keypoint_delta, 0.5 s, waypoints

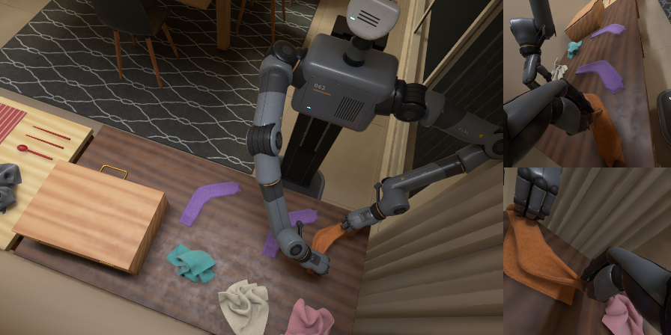R 330 1182 202, 12 99 -6, 91 -13 -38, 0, tips 17 46 120, 25 59 125, 6 57 124, -13 52 121. L 478 1185 366, -1 100 0, 95 1 32, 0, tips 17 -45 120, 24 -58 125, 6 -57 124, -13 -51 121. Base. Camera 2074, 7 89 45, 100 -8 0

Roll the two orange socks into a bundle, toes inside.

R501510504t503520489i498481492m500492496r500500500 L498510504501501500501501500t503478489i498519492m500508496r500500500 B500500500
